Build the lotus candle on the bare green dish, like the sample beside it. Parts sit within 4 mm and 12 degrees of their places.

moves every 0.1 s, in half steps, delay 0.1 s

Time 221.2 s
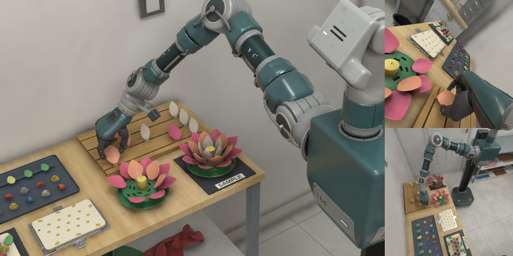C535 R433744576488599513414497448023t515520624i515573626m507545564r490542557l478541552e518641572

R503490497
R503484497
R503480499
R503474499
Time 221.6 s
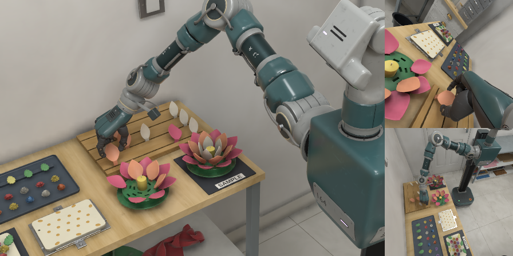C535 R433741576488598514415497448023t515520624i515573626m507545564r490542557l478541552e519639571

R503466499
R503462497
R503458499
R503456499
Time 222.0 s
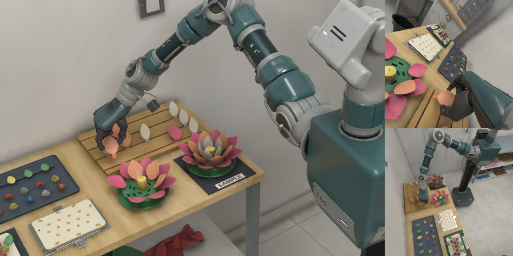C535 R433734575488598514415497448023t515520624i515573626m507545564r490542557l478541552e520633569

R503456499
R506462496500494500500
R508470492499486502500
R512480488499474502500
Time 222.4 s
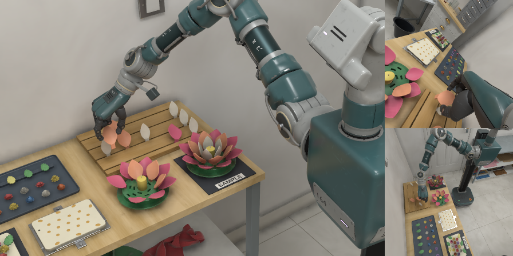C535 R434726575487598513417496444023t515520624i515573626m507545564r490542557l478541552e522628567

R517490481499458502500
R522494475499442502500
R526496470499430502500
R527498468498426499500
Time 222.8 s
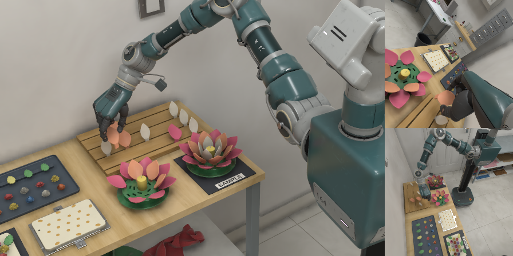C535 R437724570482598508440495420023t515520624i515573626m507545564r490542557l478541552e523631569

R526498466498424499500
R528500466497424501500
R528498466497424501500
R528498466498424499500
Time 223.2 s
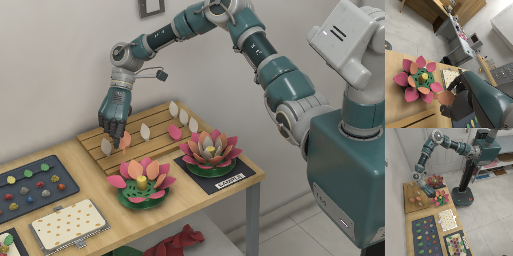C535 R443724562481598495500495400023t515520624i515573626m507545564r490542557l478541552e518640572

R526498466498424499500
R525498467498424499500
R525498467498424499500e454522480
R526498466498424499500e452508470
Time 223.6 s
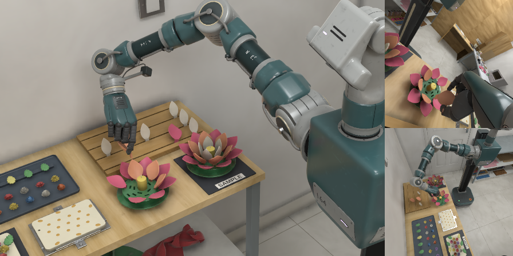C535 R448725555488598485555494417023t515520624i515573626m507545564r490542557l478541552e511646570

R525498463499424497500e453500464
R527498464499424497500e455494463
R527498464499426497500e460486461
R524498465498426499500
